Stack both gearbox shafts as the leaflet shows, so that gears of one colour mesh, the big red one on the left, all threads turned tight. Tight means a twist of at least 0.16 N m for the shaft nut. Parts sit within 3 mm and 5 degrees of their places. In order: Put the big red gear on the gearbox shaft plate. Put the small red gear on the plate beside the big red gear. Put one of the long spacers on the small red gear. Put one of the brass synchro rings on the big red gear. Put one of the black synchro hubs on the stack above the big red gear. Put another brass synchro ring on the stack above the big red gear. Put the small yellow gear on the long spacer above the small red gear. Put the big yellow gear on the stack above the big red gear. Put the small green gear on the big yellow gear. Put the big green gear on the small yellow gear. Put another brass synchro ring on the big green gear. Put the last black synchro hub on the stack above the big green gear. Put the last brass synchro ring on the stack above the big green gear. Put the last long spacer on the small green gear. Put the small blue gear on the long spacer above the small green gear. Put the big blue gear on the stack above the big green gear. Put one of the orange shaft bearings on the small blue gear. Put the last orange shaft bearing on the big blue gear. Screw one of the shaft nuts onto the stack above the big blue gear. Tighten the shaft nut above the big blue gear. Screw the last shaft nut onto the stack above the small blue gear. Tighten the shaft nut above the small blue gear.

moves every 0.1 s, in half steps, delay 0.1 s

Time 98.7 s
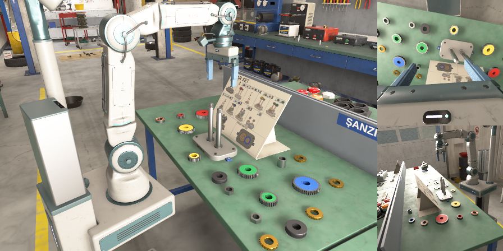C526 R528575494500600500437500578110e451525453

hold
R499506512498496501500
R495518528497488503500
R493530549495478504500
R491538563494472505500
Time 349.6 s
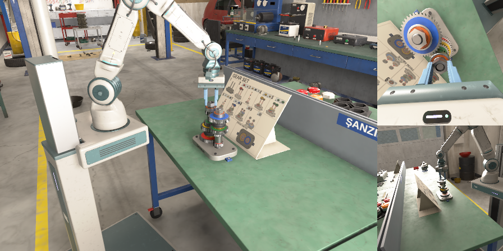C526 R522612534500600500404500529031e453500523

R499498498500606500500
R499498498500606500500
R499498498500606500500
R499498498500608500500
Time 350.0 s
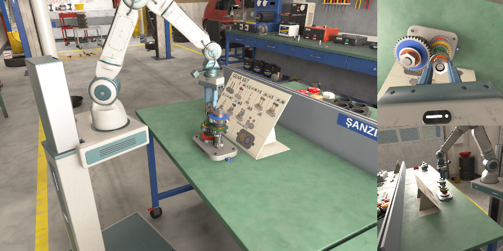C526 R522612534500600500451500587031e453500526

R499498498500608500500
R499498498502608499500
R499498498502606499500
R499498498502606499500
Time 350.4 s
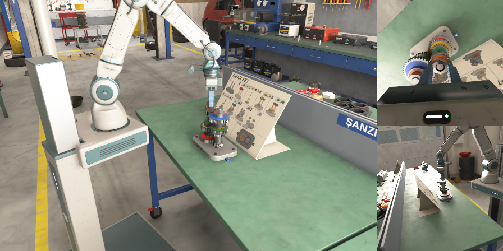C526 R522612534500600500525500597031e452500530

R499498498500606500500
R499498498502608499500
R499498498502608499500
R499498498500608500500
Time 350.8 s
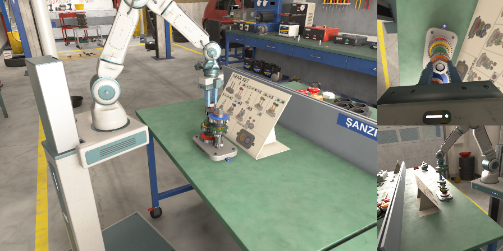C526 R522612534500600500585500553031e452501534

R499498498500606500500
R499498498502606499500
R499498498502606499500
R501498497500608500500
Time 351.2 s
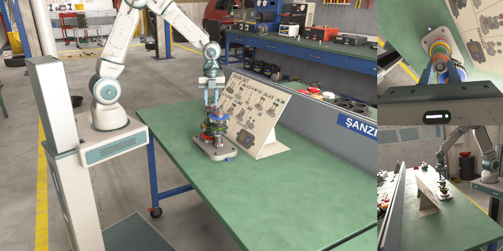C526 R522612534500600500598500480031e452501539

R501498497500608500500
R501498497499608498500
R501498497499600498500
R501498497499564498500
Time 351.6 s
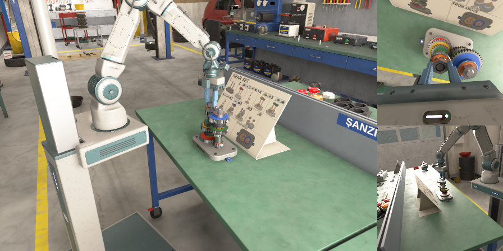C526 R522612534500600500557500418031e451503544

hold
R501498497499504498500
hold
R500500500500500500500
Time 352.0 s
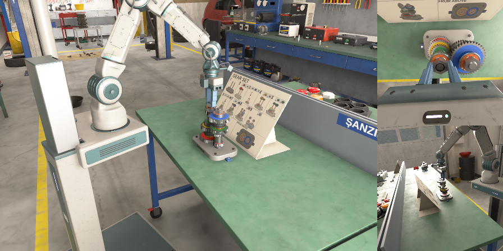C526 R522612534500600500548500412031e451503545

hold
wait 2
R499500498500498500514
hold
hold
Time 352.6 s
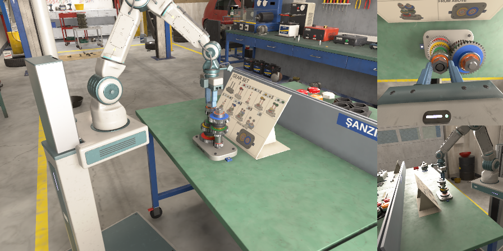C526 R522612534500600500548500412045e451503545

R500498500499500498500
R500498500499498498500
R500498500500464500500
R500500500500422500500
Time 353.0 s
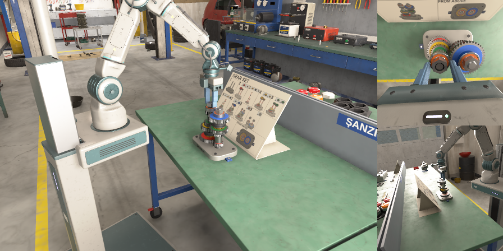C526 R522612534500600500556500417045e451502544

R502500499500394500500
R500500500500388500500
R501500502500388500500
R500500500500388500500
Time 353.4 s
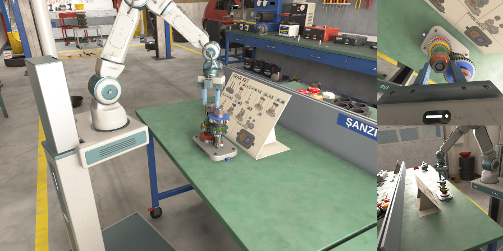C526 R522612534500600500598500479045e451501539

R500498500500386500500
R500498500498386501500
R500500500498388501500
R500500500500388500500
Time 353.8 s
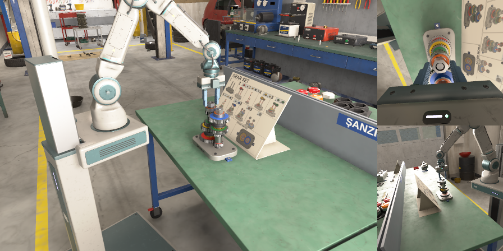C526 R522612534500600500582500557045e452501534

R500500500500388500500
R500500500500388500500
R500500500500388500500
R500500500500386500500
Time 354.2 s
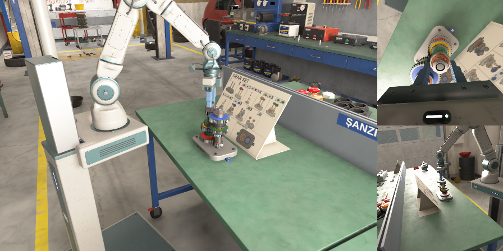C526 R522612534500600500517500599045e452500530

R500500500500386500500
R500500500500388500500
R500500500500388500500
R500500500499388498500
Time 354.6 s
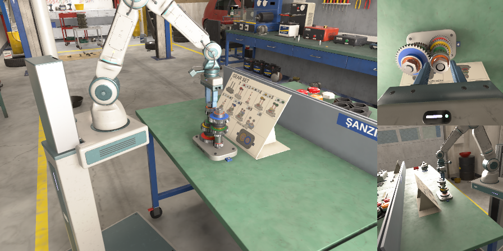C526 R522612534500600501440499580045e453500526

R500500500499386498500
R500500500498386501500
R500500500498388501500
R500500500500388500500
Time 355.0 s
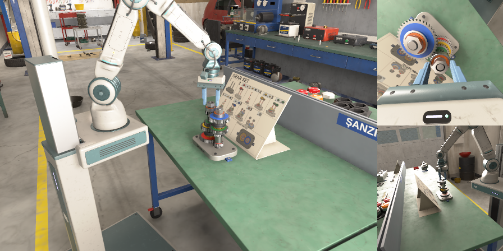C526 R522612534500600500401500512045e453500523

R498498501500388500500
R500498500499388498500
R501500502499388498500
R500500500500390500500
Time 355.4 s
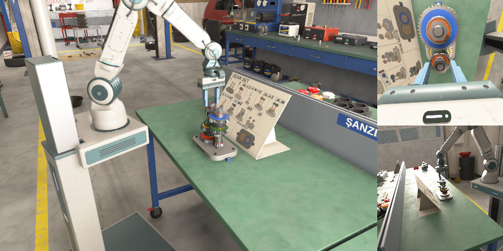C526 R522612534500600500422500437045e454500519

R500500500500424500500
R500500500500466500500
hold
hold
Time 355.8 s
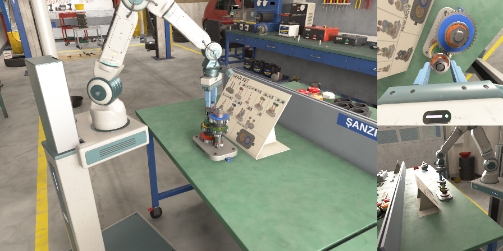C526 R522612534500600500448500414045e454501517

R499500498500500500479
hold
R500500500
hold
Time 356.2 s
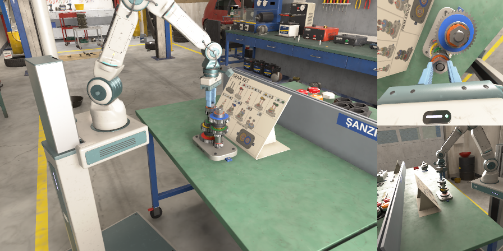C526 R522612534500600500449500414031e454501517

R500500500500504500500
R500500500500538500492
R500500500500580500500
R500500500500606500500
R500500500500612500500
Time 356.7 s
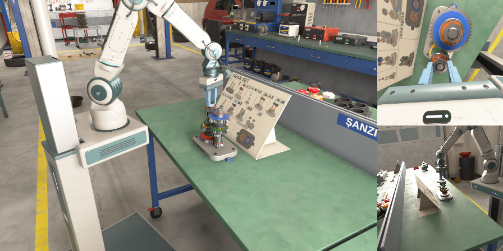C526 R522612534500600500421500439031e454500519

R500500500502612499500
R500500500502612499500
R500500500502612499500
R500500500502614499500
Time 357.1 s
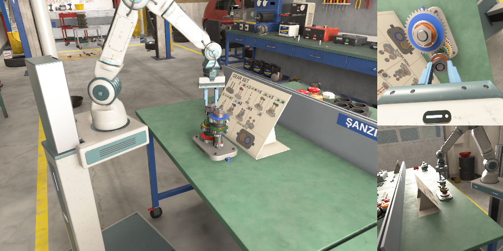C526 R522612534500600500401500514031e453500524

R500500500502614499500
R500500500502612499500
R500500500502612499500
R500500500502614499500
